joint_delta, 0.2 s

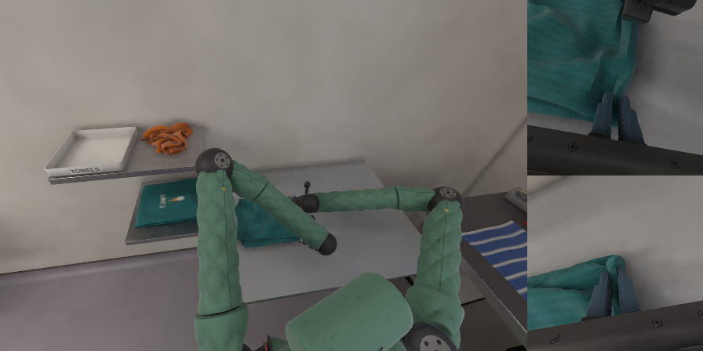R joints 101 40 -108 119 -136 65 94, 796 -80 23, 71 11 -70, 4 -99 -11, 10. L joints 121 6 -122 130 61 -80 -51, 594 -88 23, 70 11 -70, 5 -99 -10, 9. Torso joints 491. Base. Camera -26 183 966, 73 -9 -67, -10 -99 2

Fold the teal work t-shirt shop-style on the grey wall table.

R500496501496507500497495 L499501498501498500501495 B500500500
